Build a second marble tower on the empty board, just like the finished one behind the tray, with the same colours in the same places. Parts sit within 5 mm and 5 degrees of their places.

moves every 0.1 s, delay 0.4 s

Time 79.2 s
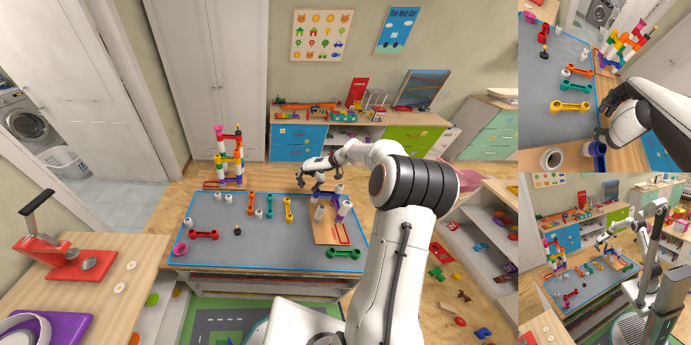C543 R559671401501600500415501553036t522538676i533595678m509596678r486557594l470556584e565562298

R455524497500485501500
R456523497500485501500
R460521497500487501500
R468517498500489501500
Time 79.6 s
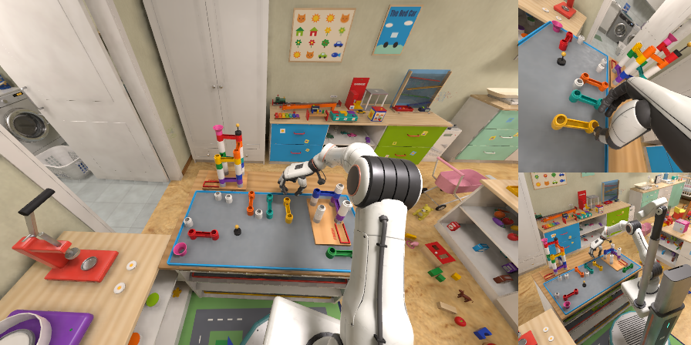C543 R538682400501600500405501532036t522538676i533595678m509596678r486557594l470556584e559567305

R477511498500492501500
R483508498501495501500
R491504498501498501500
hold
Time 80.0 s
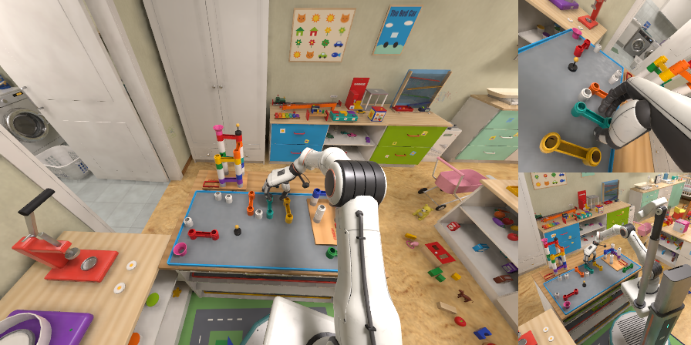C543 R520691399501600499401501511036t522538676i533595678m509596678r486557594l470556584e551574312

hold
hold
hold
hold
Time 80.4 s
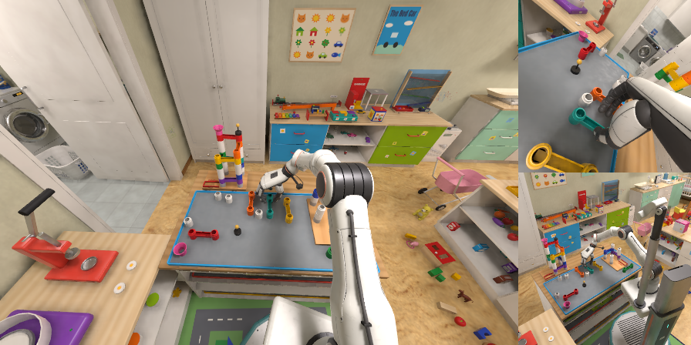C543 R514694399500600500400500504036t522538676i533595678m509596678r486557594l470556584e548578315

R502500499
hold
hold
hold
R500507499500499500500
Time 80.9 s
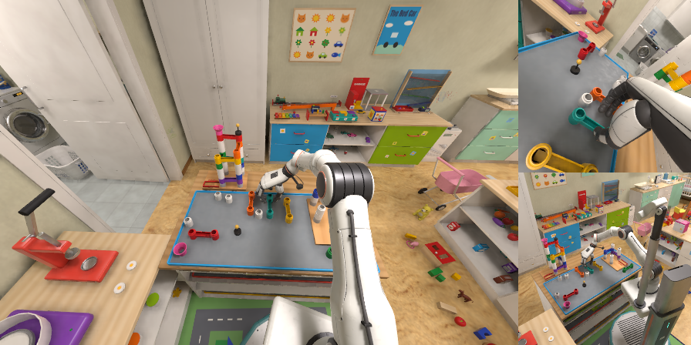C543 R514694399500600500400500504036t522538676i533595678m509596678r486557594l470556584e548578315

R500515498
R500522498
R501522499t500501500i500498500m500498500
R501520499t500507500i500493500m500492500
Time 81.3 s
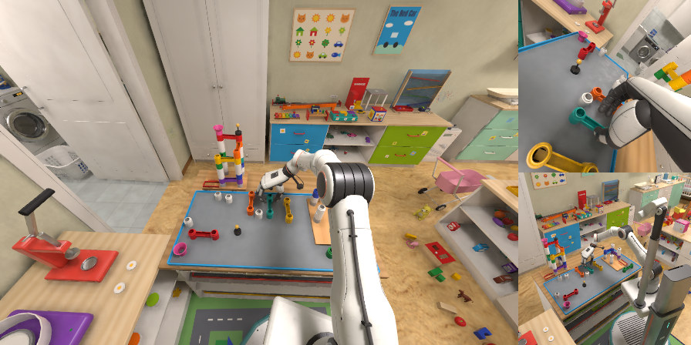C543 R514694399500600500400500504036t522538676i533595678m509596678r486557594l470556584e548578315

R501515499t500511500i500489500m500489500
R501509499t500510500i500490500m500490500
R501504499t500503500i500495500m500495500
Ri500500499m500500499
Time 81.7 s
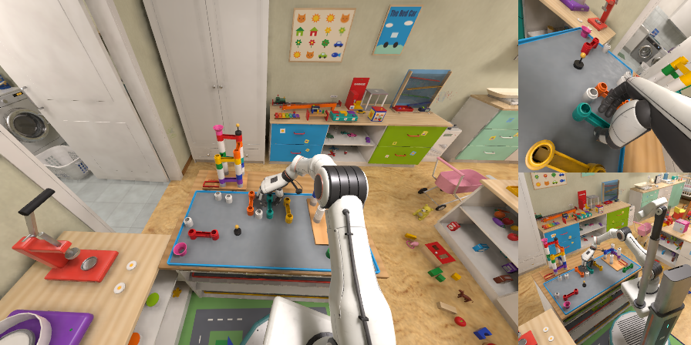C543 R514703399500600499400500503035t522538676i533594678m509595678r486557594l470556584e548582317

Rt500506498i499498499m500498499r500500498l500500498
Rt501511497i499496499m500497498r500500496l501500496
Rt501511497i499495499m500495498r500500496
Rt501511497i499494498m500494498r500500496l501501496
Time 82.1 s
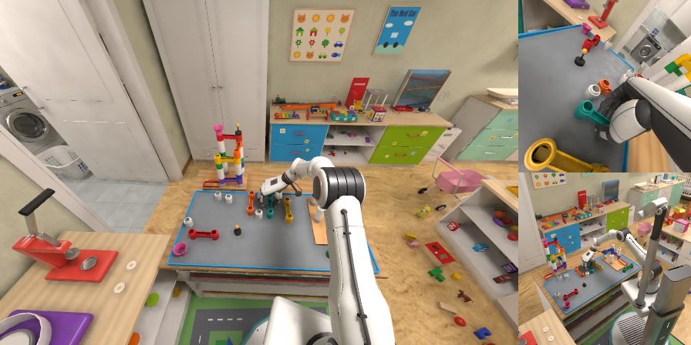C543 R514706399500600500400500503019t522545677i534585678m509585678r486557594l470556584e548585319

Rr500500496l501501496
R500500499r500501496
R500493499t501512497r500501496l500501497
R502484498r500501496l500501497
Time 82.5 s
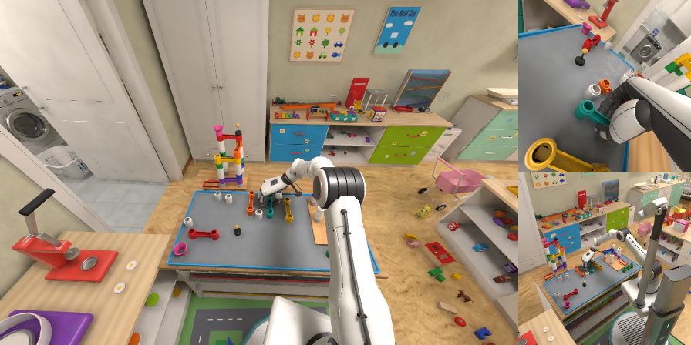C543 R514707399500600500400500503018t522546676i533585678m509585677r486557590l470556581e548585319

R508475498
R517471497r500501496l500501497
R528469496
R537472494
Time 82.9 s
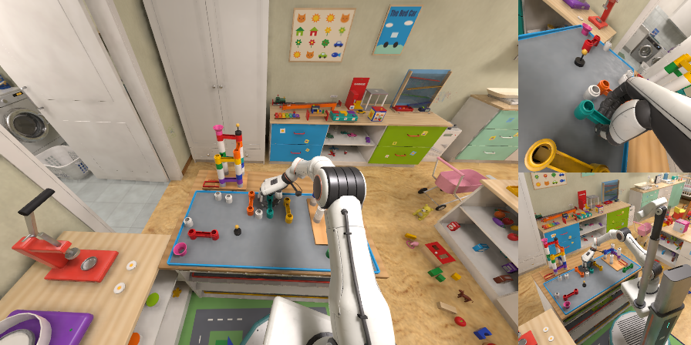C543 R514705399500600500400500503017t522546676i533585678m509585678r486557585l470557576e548584318

R542475493r499502499l500501499
R544478493
R545479493
R545479492r500502499
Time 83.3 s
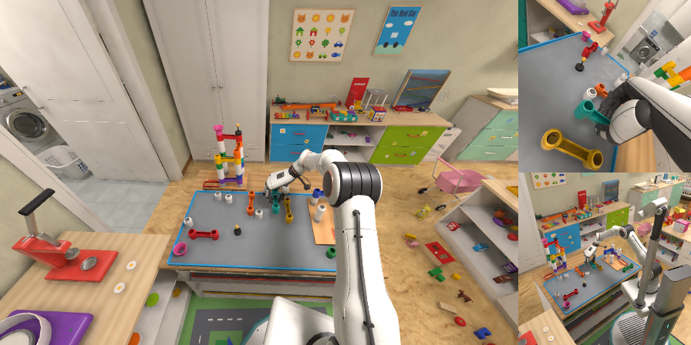C543 R523692398500600501400500503017t522547676i533585678m509585678r486558581l469558573e551577314

R546478492
R546479493499499499500
R546479493
R544480493
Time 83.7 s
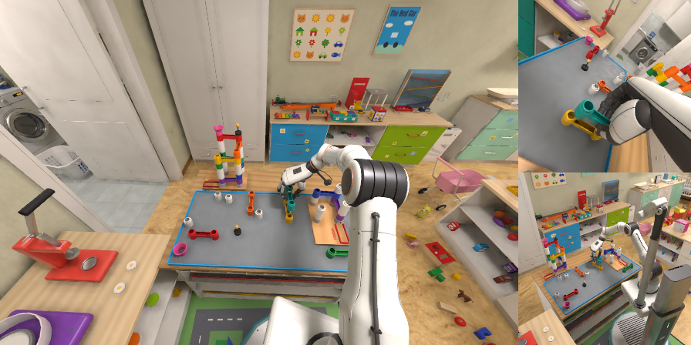C543 R542682395500600501400500503017t522547676i533585678m509585678r486560580l469559572e559572309

R539482493
R533486494
R525490496
R517493497
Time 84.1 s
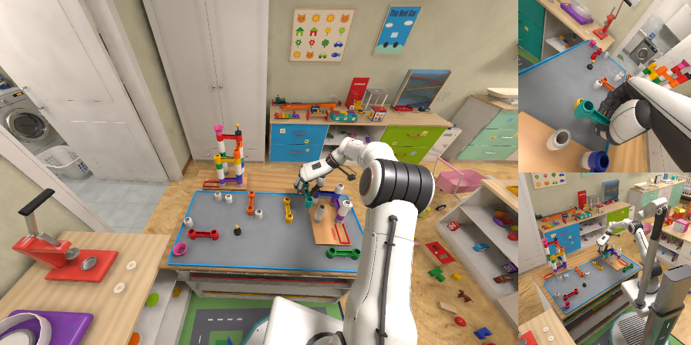C543 R561673392500600501400500502017t522547676i533585678m509585678r486561579l469559572e566570306

R508497498
hold
hold
hold
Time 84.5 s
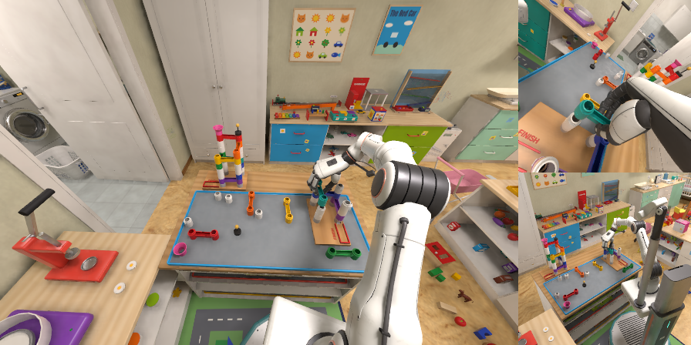C543 R574667391500600500400500502017t522547676i533585678m509585678r486561579l469559572e572570304

hold
hold
hold
hold
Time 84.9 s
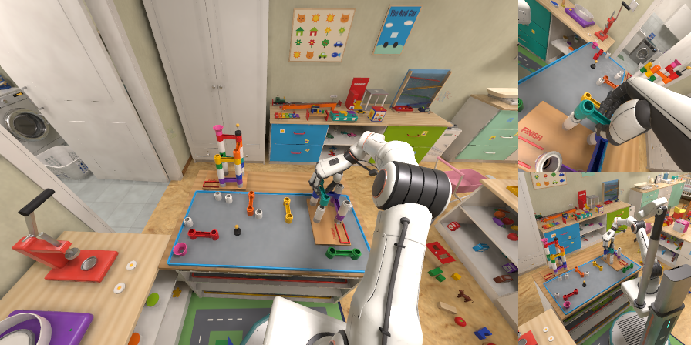C543 R576666390500600500400500502017t522547676i533585678m509585678r486561579l469559572e573570304

hold
R499505499
R499510499
R500515499
R500515499
R500512498
R500507498
R500504499
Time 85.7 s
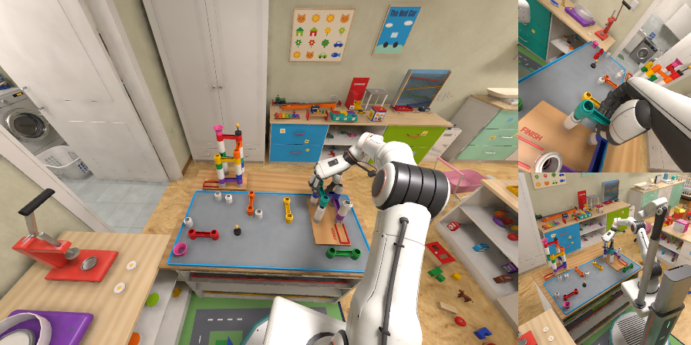C543 R575668390500600500400500502017t522547676i533585678m509585678r486561579l469559572e573571304

R500505499
R500505499
R500504499
R500503499
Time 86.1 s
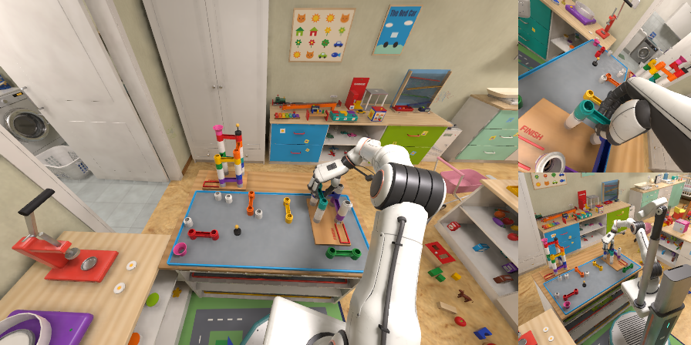C543 R575673390500600500400500502017t522547676i533585678m509585678r486561579l469559572e573573306

R500503499
hold
hold
Rt500506498i500498499m500497499
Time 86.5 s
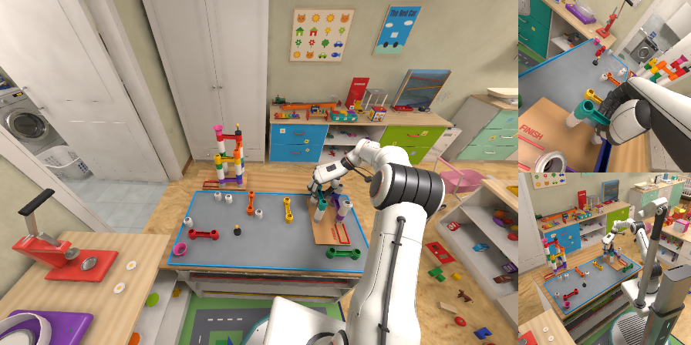C543 R575675390500600500400500502017t522547676i533585678m509585678r486561579l469559572e574573306

R500501498t499500500i500499500m500499500
Rt500499500i500501500m500501500
Rt500499500i500502500m500502500
R501501499t500498500i500503500m500503500
Rt500498500i500503500m500503500
R500499499t500494500i500506500m500507500r500497504l501498504
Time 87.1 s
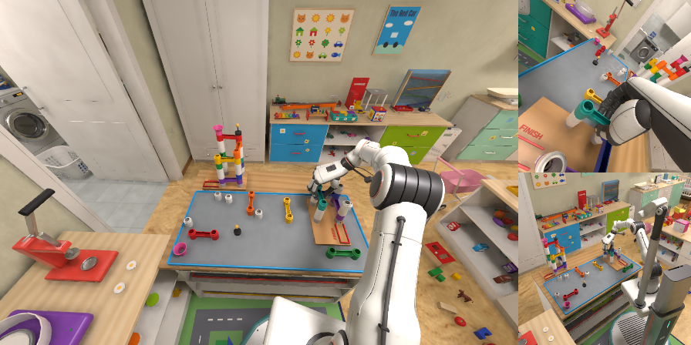C543 R575675390500600500400500502019t521545676i533586678m509585678r486561579l469559572e574573306

R500497499r500496505l500498504
R500492499i500504500m500505500r500499507l501497508
R498487499i500502500r500499504l500499505
R489483501500503500500t500494500i500507500m500507500l501500505
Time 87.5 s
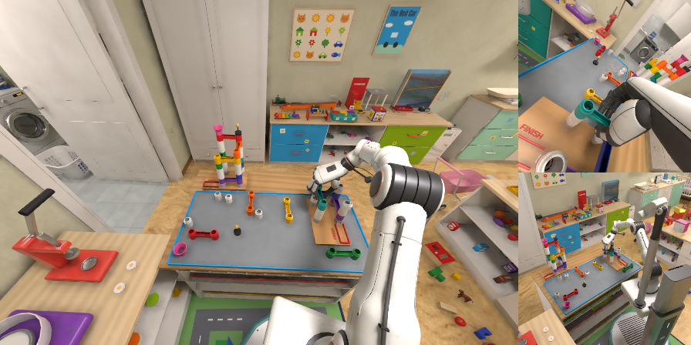C543 R576675390500600500400500502024t521543677i533589678m509589678r486561580l469559572e574573306

R478482503500507500500t500499500i500501500m499500500r500500503l501500502
R466491505500511500500t500501500m500499500r500500503l501500502
R457502507500514500500t500497500i500503500m500502500l500500502
R453509507501516500500t500494500i500507500m500507500r500500503l500500502
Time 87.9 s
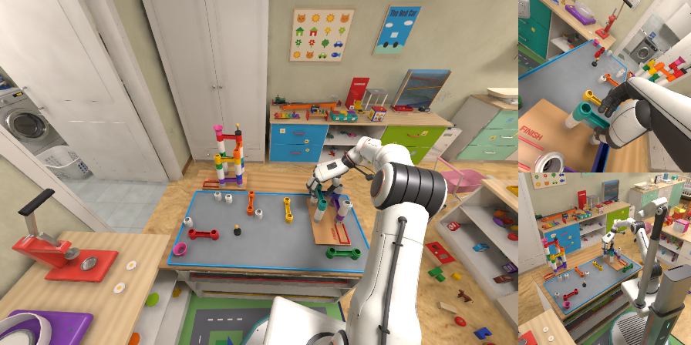C543 R575671390500600500400500503034t521538676i533594678m509595678r486558587l469556580e573572305

R452511507501516501500r500500503
R452512507501516501500r500500503l501499501
R452513508502516500500r500499502l501499501
R452511507502516500500
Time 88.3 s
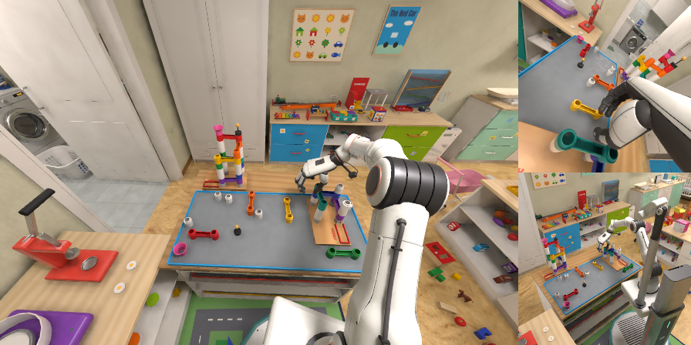C543 R559669393501600499402501521040t521536676i533598678m509597678r486558590l469556583e567565302

R452512507502516500500
R453512507502515500500
R453512507501515501500
R452512507502516501500
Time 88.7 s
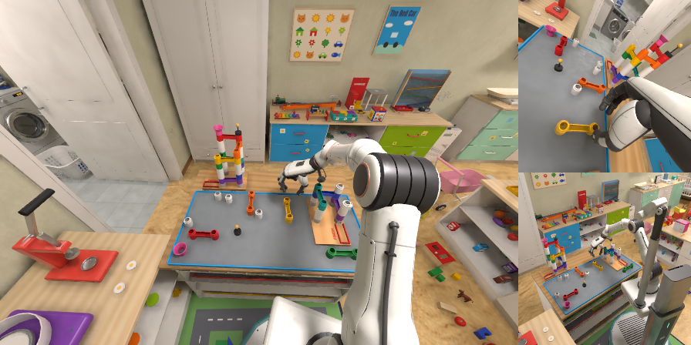C543 R538674397501600498411501545050t521531676i533603678m509603678r486557593l470555584e557561299

R453512507502516500500
R453512506502516500500
R453512507502515500500
R458511506501514500500
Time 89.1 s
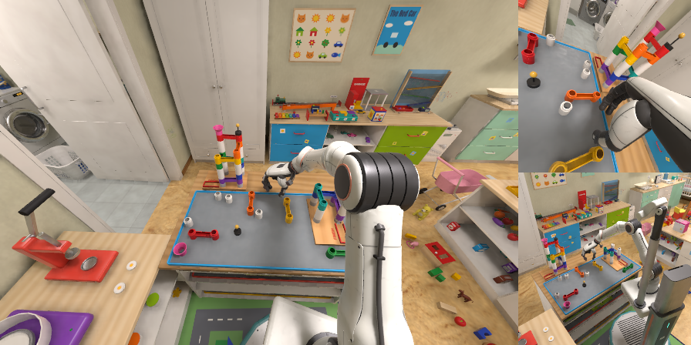C543 R517679401500600498424501565051t521531676i533603678m509603678r486557593l470555584e548559298

R463509506501513500500
R467508505502511500500
R471507504502509500500
R475506504501508500500
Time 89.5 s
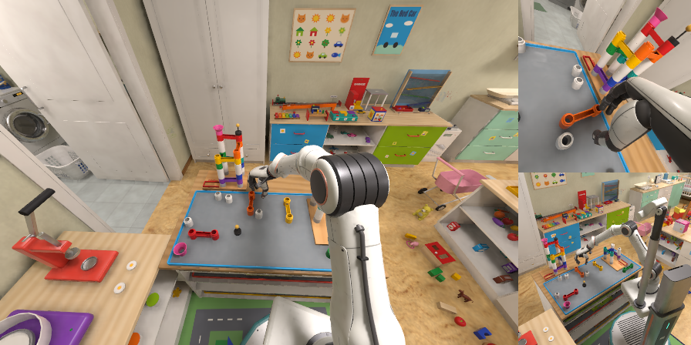C543 R497684404500600498441501581051t521531676i533603678m509603678r486557593l470555584e538560299

R476506504501508500500
R477507502501508500500
R477506503501508500500
R477506503501508500500
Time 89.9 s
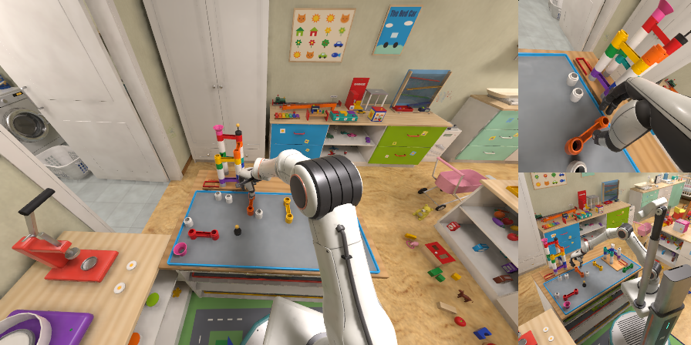C543 R483687406500600499455501589051t521531676i533603678m509603678r486557593l470555584e529563300

R476506504501508500500
R475506504501509500500
R471507504501510500500
R472507504501510500500
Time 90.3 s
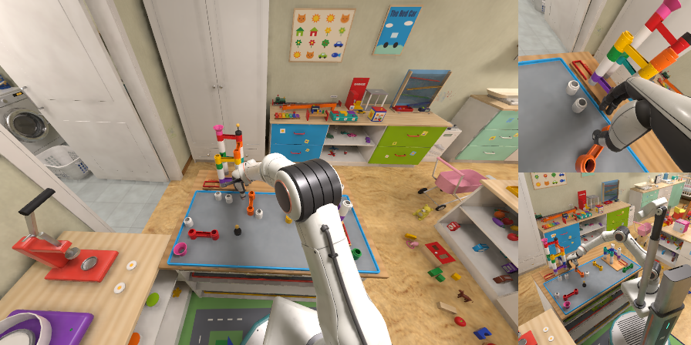C543 R472690408500600499466501594051t521531676i533603678m509603678r486557593l470555584e522567301

R478505503501508500500
R486503501501505500500
R494501500
hold
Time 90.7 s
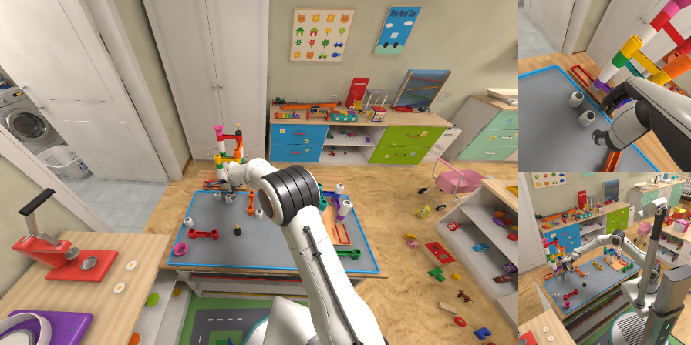C543 R460693410500600499480501598051t521531676i533603678m509603678r486557593l470555584e515572303

hold
hold
hold
hold
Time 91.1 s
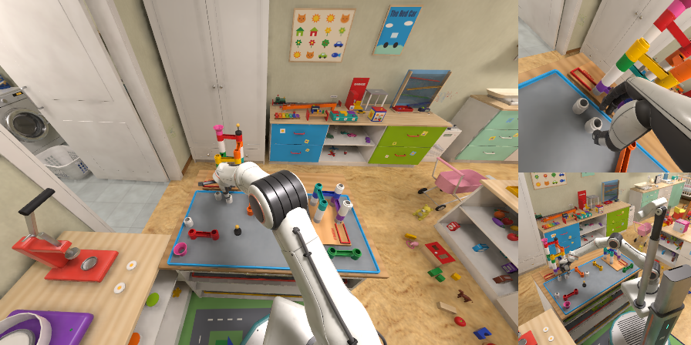C543 R455694411500600500486500599051t521531676i533603678m509603678r486557593l470555584e510577304

R502500498
hold
R501499499
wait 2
R501507498
R501514498
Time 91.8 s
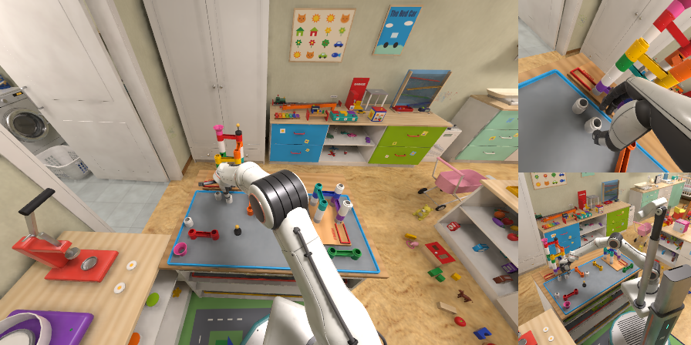C543 R455694411500600500486500599051t521531676i533603678m509603678r486557593l470555584e510576304

R501520498
R501520499t500503500i500499500m500498500
R501518499t500508500i500493500m500492500
R500513499t500512500i500489500m500488500
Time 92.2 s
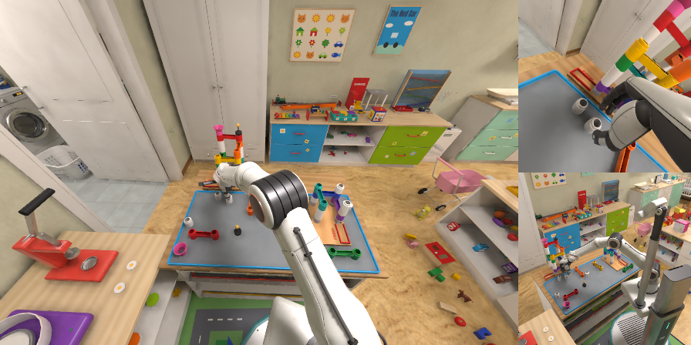C543 R455695411500600500486500599051t521531676i533603678m509603678r486557593l470555584e510577304

R500508498i500489500m500489500
R500504499t500503500i500496500m500495500
Ri500501500m500499500
Rt501506498i500499499m500498498r500500498l500500498
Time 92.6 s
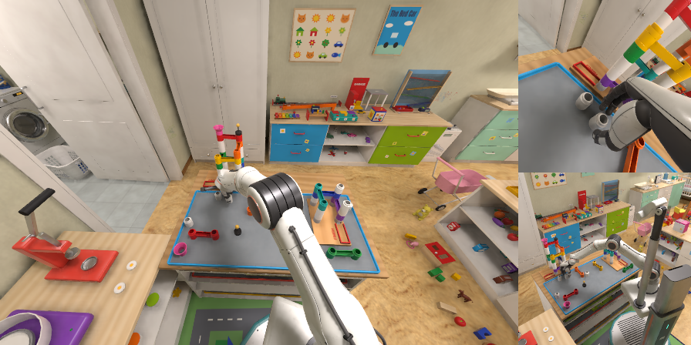C543 R455703411500600500486500599046t521534676i533601678m509600678r486557593l470555584e509581306

Rt501511497i499496499m500496498r500500496l501500496
Rt501512497i499495499m500495498r500500496l501501496
Ri499494499m500494498r500500496l501501496
Rr500500496l501501496
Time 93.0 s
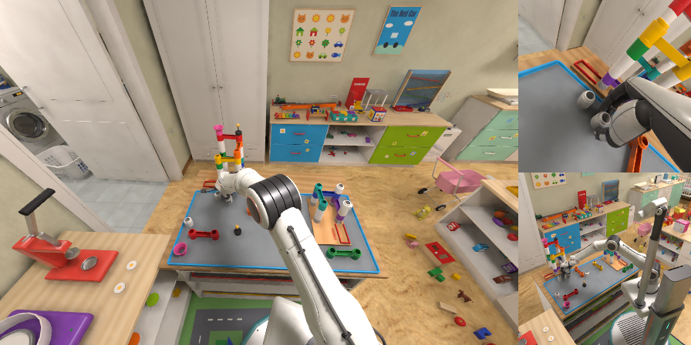C543 R455706411500600500486500599032t521539677i534593678m509592678r486557593l470555584e508582307

R501499498r500500496
R501492498r500501496l500501497
R503484499r499501496l500501497
R514479499
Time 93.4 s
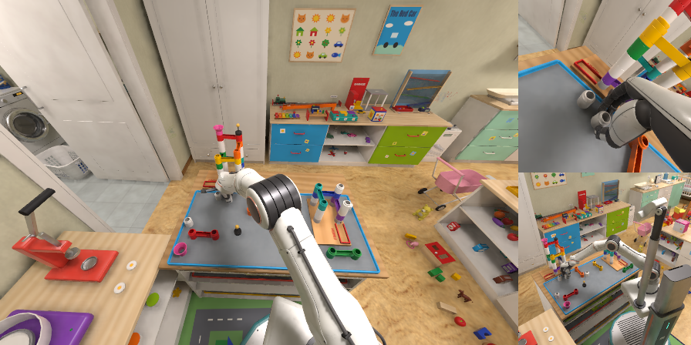C543 R455706411500600500486500599030t522541676i533593678m509592677r486557589l470556580e508582307

R527480497r499501497l500501497
R537481496
R544482496
R548484496r500502498l500501499
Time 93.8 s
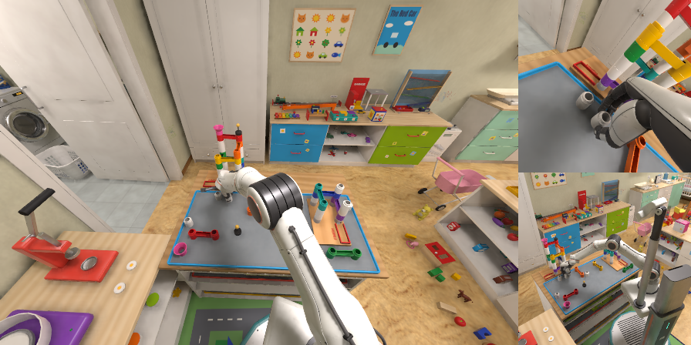C543 R456702411500600500486500599030t521541676i533593678m509592677r486557584l470557576e509580306

R548484496
R549483495
R547483495r500502499
R547484496
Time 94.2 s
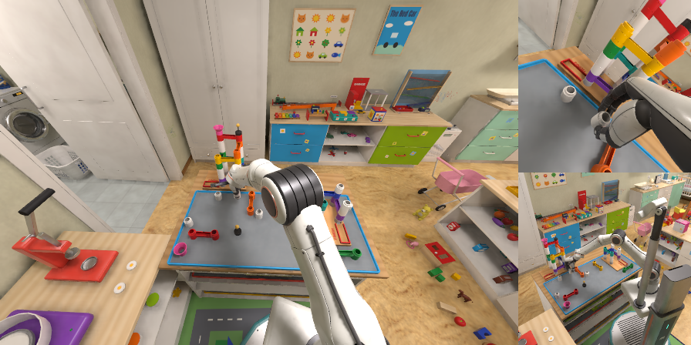C543 R471694410500600501486499599030t521541676i533593678m509592677r486558581l469558573e518570302

R548484496
R547483496
R548483496
R548483496
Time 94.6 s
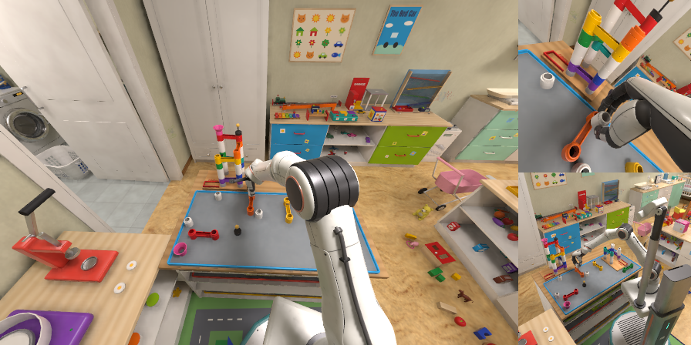C543 R491686409500600501486499599030t521541676i533593678m509592677r486560580l469559573e528561298

R548483496
R548483496
R548483496
R549483496
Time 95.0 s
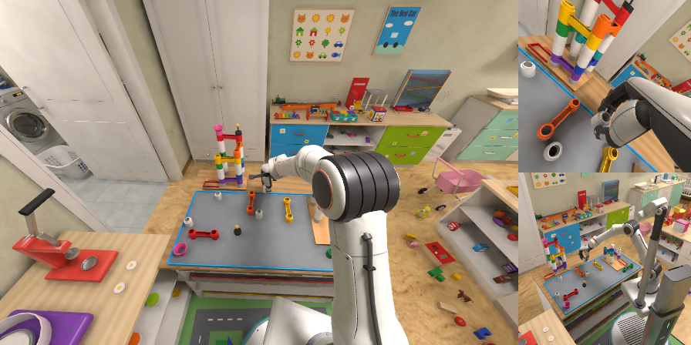C543 R512679408500600501486499599030t521541676i533593678m509592677r486561579l469559572e538555293

R549483496
R548484495
R548483496
R548483496
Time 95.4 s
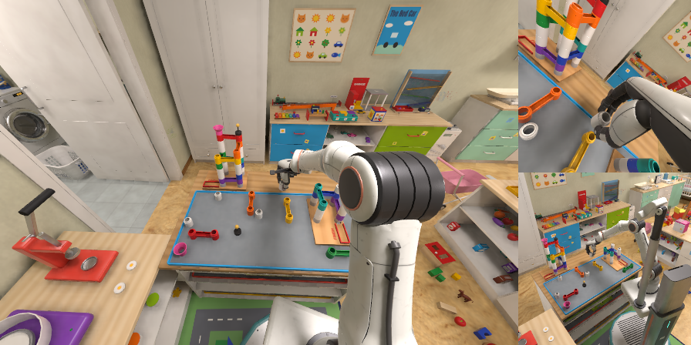C543 R533671407500600501486499599030t521541676i533593678m509592677r486561579l469559572e546551288

R547484496499500500500
R542486496
R535488496
R525492497
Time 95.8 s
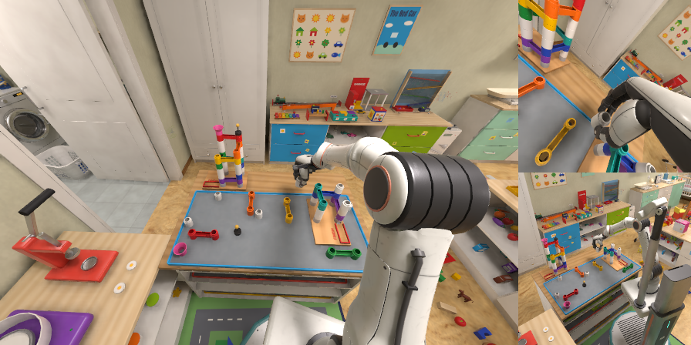C543 R554664405500600501486499599030t521541676i533593678m509592677r486561579l469559572e553549284

R518494498
R510497498
hold
hold
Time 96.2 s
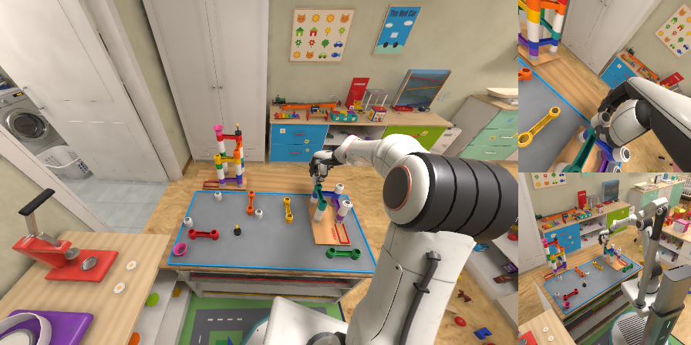C543 R572657404499600500486500599030t521541676i533593678m509592677r486561579l469559572e558549283

hold
hold
R500501499
hold
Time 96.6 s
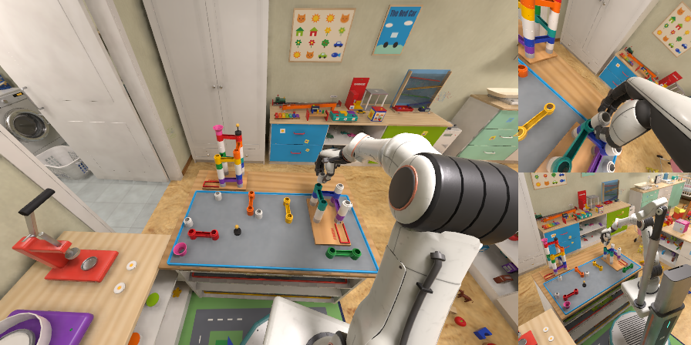C543 R577655404500600500486500599030t521541676i533593678m509592677r486561579l469559572e560549282

R499501499
hold
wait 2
R501505499
R501510499
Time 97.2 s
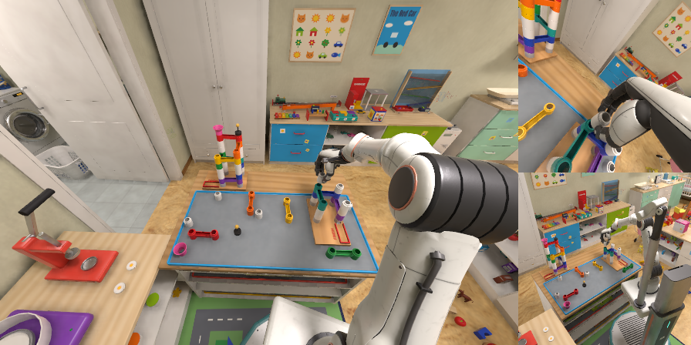C543 R577656404500600500486500599030t521541676i533593678m509592677r486561579l469559572e560549282

R500514498
R500514499
R500511499
R500507499
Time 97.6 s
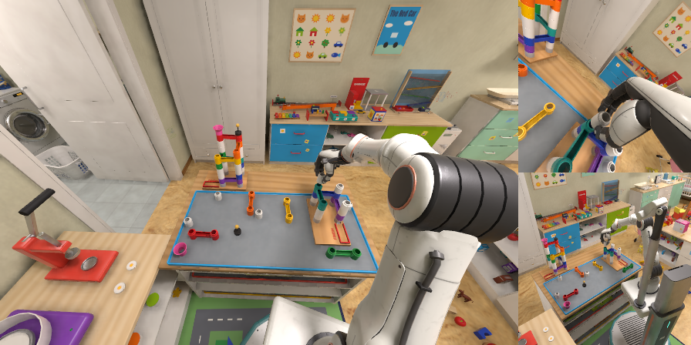C543 R577657404500600499486501599030t521541676i533593678m509592677r486561579l469559572e560549283

R500505498
R500505498
R500505499
R500505499
